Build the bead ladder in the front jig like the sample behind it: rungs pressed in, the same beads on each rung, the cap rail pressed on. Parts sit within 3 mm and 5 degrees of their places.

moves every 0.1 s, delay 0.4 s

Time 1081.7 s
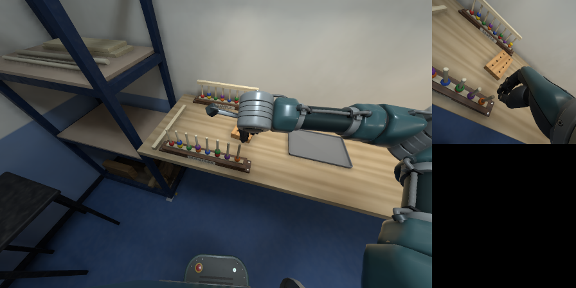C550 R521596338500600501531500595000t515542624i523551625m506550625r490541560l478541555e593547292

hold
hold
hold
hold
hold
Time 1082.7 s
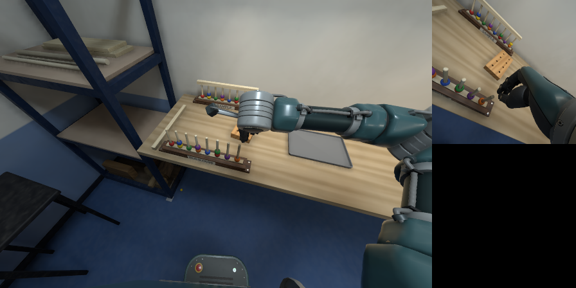C550 R521596337500600501531500595000t515542624i523551625m506550625r490541560l478541555e593547292

hold
hold
hold
hold
hold
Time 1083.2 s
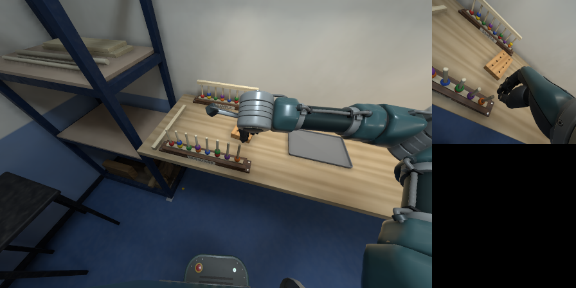C550 R521596337500600501531500595000t515542624i523551625m506550625r490541560l478541555e593547292

hold
B500502498
B498507491
B495516480
B493527467
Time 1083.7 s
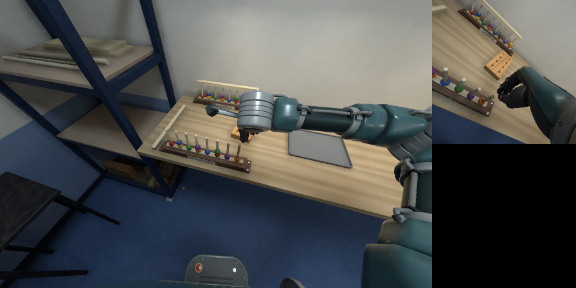C550 R521596337500600501531500595000t515542624i523551625m506550625r490541560l478541555e593547292

B491537455
B489545445
B487551437
B487556430
B487560424
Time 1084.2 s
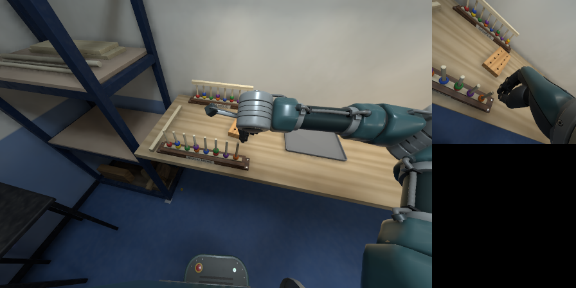C550 R520596337500600501531500595000t515542624i523551625m506550625r490541560l478541555e592547294

B486563421
B486564420
B486563422
B487561424
B487557429
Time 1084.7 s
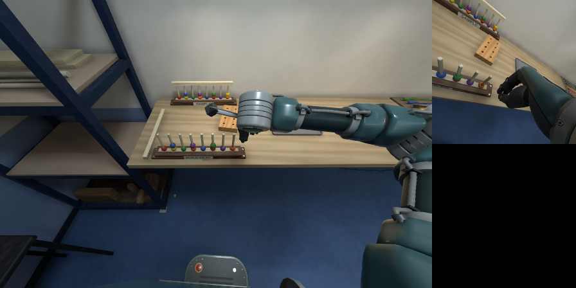C550 R520596338500600501531500595000t515542624i523551625m506550625r490541560l478541555e593547296

B488552435
B489545444
B491537453
B493528464
B495519476
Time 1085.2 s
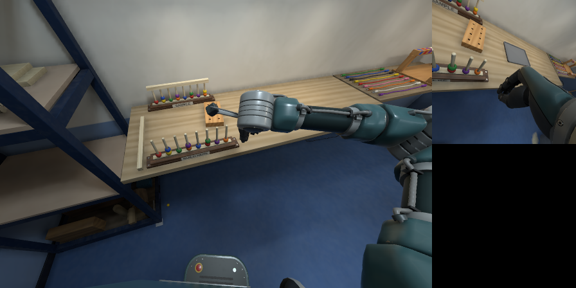C550 R521596338500600501531500595000t515542624i523551625m506550625r490541560l478541555e594547295

B497509488
hold
hold
hold
hold
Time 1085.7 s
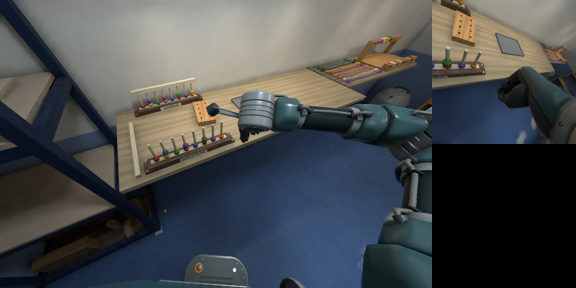C550 R521596338500600501531500595000t515542624i523551625m506550625r490541560l478541555e594548293

hold
hold
hold
hold
R499500499
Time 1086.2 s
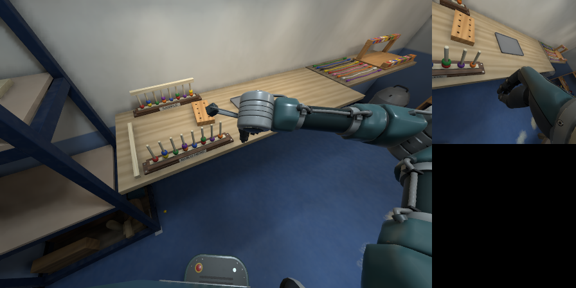C550 R521596337500600501531500595000t515542624i523551625m506550625r490541560l478541555e593547292

R498502499
R498505499e500506500
R499508499e501510499
R500511499e502513498
R499514499e501516499
R499518499e501519499
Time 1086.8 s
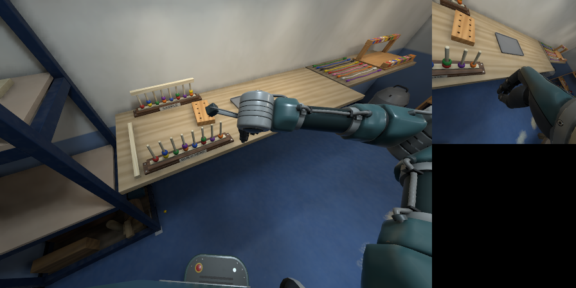C550 R521596337500600501531500595000t515542624i523551625m506550625r490541560l478541555e593548292

R498521499e501522499
R499524499e501524499
R499526499e501526499
R499527499e501527499
R499525499e501525499
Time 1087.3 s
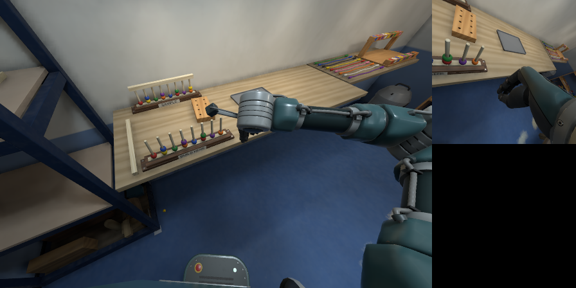C550 R521596338500600501531500595000t515542624i523551625m506550625r490541560l478541555e593549292

R499524499e501524499
R499524499e501524499
R499523499e501524499
R499522499e501524499
R499521499e501524499
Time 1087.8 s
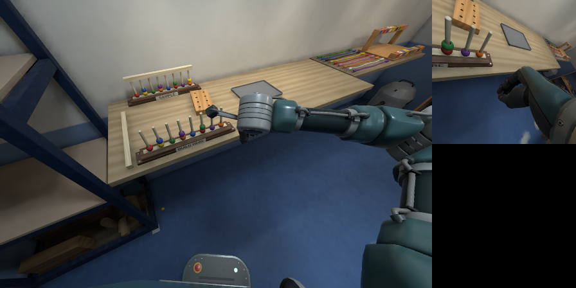C550 R521597338500600501531500595000t515542624i523551625m506550625r490541560l478541555e593548292

R499522499e501524499
R499523499e501524499
R499523499e501524499
R499523499e501524499
R499524499e501524499
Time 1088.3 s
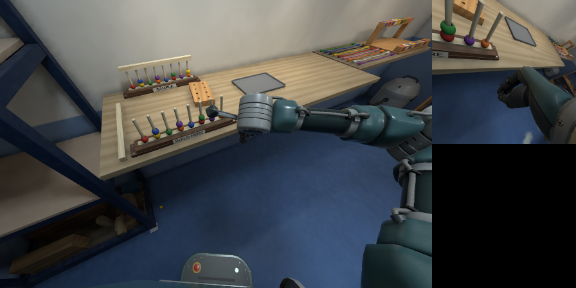C550 R521597338500600501531500595000t515542624i523551625m506550625r490541560l478541555e593548292

R499524499e501525499
R499522499e501524499
R499522499e501524499
R499523499e501524499
R499524499e500524499
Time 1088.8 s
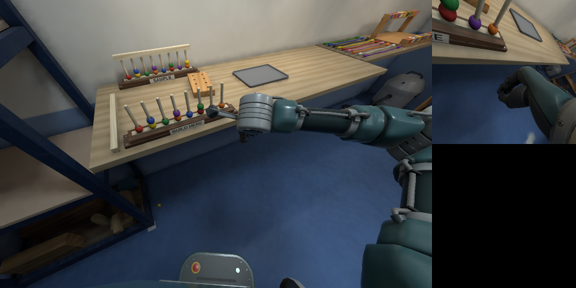C550 R521598338500600501531500595000t515542624i523551625m506550625r490541560l478541555e593548292

R499524499e500524499
R499523499e500524499
R499523499e501524499
R499522499e501524499
R499522499e501524499
